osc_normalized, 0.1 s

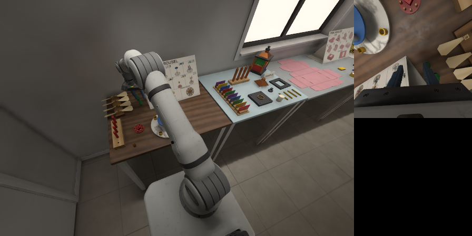R 709 116 129, -5 -16 -99, 45 88 -16, 46. Base. Camera -5 123 728, 59 -22 -78, -36 -93 0

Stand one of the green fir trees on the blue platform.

[0.156, 0.032, -0.054, -0.018, -0.133, -0.085, 0.16, 0.000, 0.000, 0.000]
